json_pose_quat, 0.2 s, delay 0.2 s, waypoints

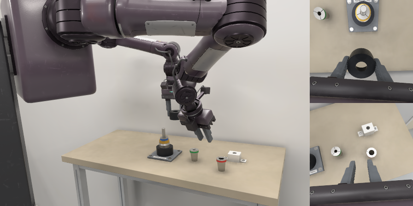R 496 -115 133, 50 12 -86, 24 -97 0, 27. L 577 157 155, 1 0 -100, -36 93 -1, 56. Base. Camera -98 -751 434, 52 83 -19, 84 -54 -7
{"right": {"position": [0.496, -0.115, 0.133], "rotation": [0.032, -0.957, -0.118, -0.263], "gripper": 0.027}, "left": {"position": [0.577, 0.157, 0.155], "rotation": [0.004, -0.181, 0.984, -0.003], "gripper": 0.056}, "base": [0.000, 0.000, 0.000]}

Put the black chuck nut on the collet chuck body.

{"right": {"position": [0.495, -0.116, 0.132], "rotation": [0.031, -0.957, -0.119, -0.264]}, "left": {"position": [0.473, 0.114, 0.157], "rotation": [-0.001, -0.144, 0.990, -0.003], "gripper": 0.046}, "base": [0.000, 0.000, 0.001]}
